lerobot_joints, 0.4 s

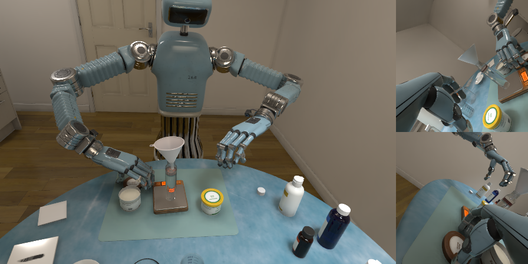R joints 52 68 -52 85 -53 56 103, 531 -180 16, 1 2 -100, 15 99 2, 87, tips 16 37 127, 25 141 128, 7 141 127, -11 142 123, -28 144 107. L joints 45 72 -34 109 -92 30 155, 601 139 158, 34 -9 -94, -53 80 -27, 84, tips 17 -39 127, 25 -139 127, 6 -139 127, -11 -140 122, -28 -142 106. Torso joints 290. Camera 1140 -58 572, -86 13 -50, 10 99 7
{"right_j1.pos": 51.8, "right_j2.pos": 67.7, "right_j3.pos": -52.1, "right_j4.pos": 84.6, "right_j5.pos": -53.4, "right_j6.pos": 55.8, "right_j7.pos": 103.5, "right_grip.pos": 81, "right_thumb_x.pos": 16.1, "right_thumb_y.pos": 36.9, "right_thumb_z.pos": 126.9, "right_index_x.pos": 24.9, "right_index_y.pos": 140.8, "right_index_z.pos": 127.6, "right_middle_x.pos": 6.5, "right_middle_y.pos": 140.9, "right_middle_z.pos": 127.2, "right_ring_x.pos": -11.4, "right_ring_y.pos": 141.6, "right_ring_z.pos": 122.5, "right_little_x.pos": -27.5, "right_little_y.pos": 144.1, "right_little_z.pos": 106.5, "left_j1.pos": 45.3, "left_j2.pos": 72.4, "left_j3.pos": -33.9, "left_j4.pos": 109.2, "left_j5.pos": -91.8, "left_j6.pos": 29.6, "left_j7.pos": 155.0, "left_grip.pos": 78, "left_thumb_x.pos": 16.5, "left_thumb_y.pos": -38.8, "left_thumb_z.pos": 127.2, "left_index_x.pos": 25.3, "left_index_y.pos": -139.3, "left_index_z.pos": 127.4, "left_middle_x.pos": 6.5, "left_middle_y.pos": -139.3, "left_middle_z.pos": 127.0, "left_ring_x.pos": -11.3, "left_ring_y.pos": -140.0, "left_ring_z.pos": 122.5, "left_little_x.pos": -27.9, "left_little_y.pos": -142.4, "left_little_z.pos": 106.1, "t1.pos": 289.7}

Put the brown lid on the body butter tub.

{"right_j1.pos": 51.5, "right_j2.pos": 67.6, "right_j3.pos": -52.0, "right_j4.pos": 84.3, "right_j5.pos": -53.2, "right_j6.pos": 55.8, "right_j7.pos": 103.0, "right_grip.pos": 59, "right_thumb_x.pos": 16.0, "right_thumb_y.pos": 47.6, "right_thumb_z.pos": 127.4, "right_index_x.pos": 24.9, "right_index_y.pos": 131.6, "right_index_z.pos": 127.4, "right_middle_x.pos": 6.5, "right_middle_y.pos": 130.7, "right_middle_z.pos": 127.1, "right_ring_x.pos": -11.4, "right_ring_y.pos": 129.2, "right_ring_z.pos": 122.5, "right_little_x.pos": -27.5, "right_little_y.pos": 132.6, "right_little_z.pos": 106.1, "left_j1.pos": 45.4, "left_j2.pos": 72.4, "left_j3.pos": -33.9, "left_j4.pos": 109.1, "left_j5.pos": -91.8, "left_j6.pos": 29.6, "left_j7.pos": 155.0, "left_grip.pos": 78, "left_thumb_x.pos": 16.5, "left_thumb_y.pos": -38.1, "left_thumb_z.pos": 127.3, "left_index_x.pos": 25.3, "left_index_y.pos": -139.1, "left_index_z.pos": 127.5, "left_middle_x.pos": 6.4, "left_middle_y.pos": -139.7, "left_middle_z.pos": 126.9, "left_ring_x.pos": -11.2, "left_ring_y.pos": -139.6, "left_ring_z.pos": 122.4, "left_little_x.pos": -27.7, "left_little_y.pos": -142.1, "left_little_z.pos": 106.0, "t1.pos": 289.5}
